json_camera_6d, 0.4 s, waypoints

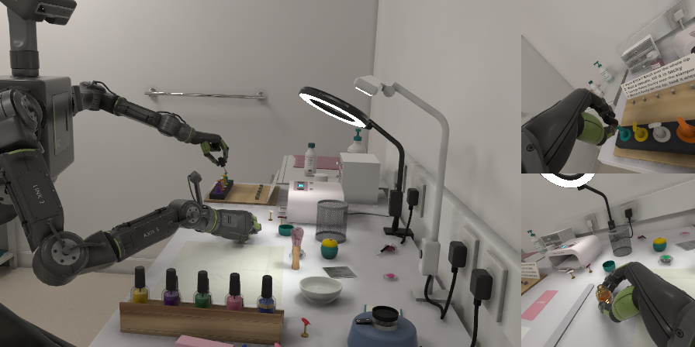R -48 147 1389, 13 40 91, 99 -9 -10, 23, tips 14 28 124, 24 67 126, 7 66 125, -10 43 56, -22 42 51. L -142 -45 1881, 40 86 31, -84 48 -24, 9, tips 15 -35 124, 23 -59 125, 7 -58 125, -10 -43 56, -22 -41 51. Base. Camera 455, 3 -98 -21
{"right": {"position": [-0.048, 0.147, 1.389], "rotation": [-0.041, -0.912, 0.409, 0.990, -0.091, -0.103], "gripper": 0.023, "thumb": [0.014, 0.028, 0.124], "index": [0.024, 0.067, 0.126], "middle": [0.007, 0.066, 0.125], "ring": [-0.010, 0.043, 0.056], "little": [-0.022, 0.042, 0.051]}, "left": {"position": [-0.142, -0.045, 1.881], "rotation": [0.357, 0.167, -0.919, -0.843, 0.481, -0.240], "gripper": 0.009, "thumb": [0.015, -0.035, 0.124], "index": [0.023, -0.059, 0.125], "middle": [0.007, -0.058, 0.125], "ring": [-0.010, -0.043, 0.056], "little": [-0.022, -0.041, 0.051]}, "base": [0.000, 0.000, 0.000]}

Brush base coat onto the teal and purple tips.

{"right": {"position": [-0.047, 0.149, 1.389], "rotation": [-0.037, -0.910, 0.413, 0.991, -0.085, -0.100], "gripper": 0.009, "thumb": [0.017, 0.057, 0.113], "index": [0.022, 0.048, 0.119], "middle": [0.006, 0.054, 0.121], "ring": [-0.010, 0.043, 0.056], "little": [-0.021, 0.041, 0.052]}, "left": {"position": [-0.145, -0.042, 1.877], "rotation": [0.358, 0.167, -0.919, -0.843, 0.481, -0.241], "gripper": 0.000, "thumb": [0.019, -0.050, 0.119], "index": [0.021, -0.047, 0.121], "middle": [0.007, -0.056, 0.124], "ring": [-0.010, -0.042, 0.056], "little": [-0.021, -0.040, 0.052]}, "base": [0.000, 0.000, 0.000]}
